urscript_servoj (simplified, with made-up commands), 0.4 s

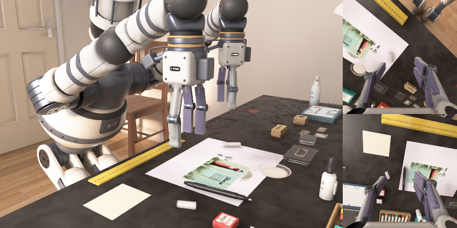R joints 157 -10 -67 35 59 -106 -32, 568 -269 122, 1 0 -100, -16 99 0, 70. L joints 158 -2 77 44 -57 -105 84, 513 17 121, 0 0 -100, -63 78 0, 70. Torso joints 239. Camera 874 -734 314, -57 78 -28, 81 59 1
right: servoj([2.7414, -0.1812, -1.1685, 0.6119, 1.0282, -1.8556, -0.5549])
right: rq_move(107)
left: servoj([2.7619, -0.0307, 1.3353, 0.7617, -0.9915, -1.8251, 1.4732])
left: rq_move(106)
set_torso([0.239])

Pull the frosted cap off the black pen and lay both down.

halt
